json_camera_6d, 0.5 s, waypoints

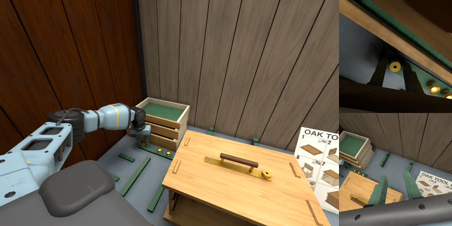R 452 -117 323, -13 27 95, 98 -10 16, 34. L -156 184 799, 6 86 51, 100 -2 -8, 34. Base. Head 37 31. Camera 599, 0 -86 -51
{"right": {"position": [0.452, -0.117, 0.323], "rotation": [-0.140, -0.958, 0.251, 0.981, -0.100, 0.164], "gripper": 0.034}, "left": {"position": [-0.156, 0.184, 0.799], "rotation": [0.056, -0.516, 0.855, 0.997, -0.025, -0.080], "gripper": 0.034}, "base": [0.000, 0.000, 0.000], "head": [0.647, 0.540]}

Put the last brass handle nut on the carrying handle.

{"right": {"position": [0.453, -0.117, 0.323], "rotation": [-0.140, -0.958, 0.251, 0.981, -0.100, 0.164], "gripper": 0.034}, "left": {"position": [-0.157, 0.188, 0.802], "rotation": [0.056, -0.515, 0.855, 0.997, -0.024, -0.080], "gripper": 0.034}, "base": [0.000, 0.000, 0.000], "head": [0.645, 0.539]}
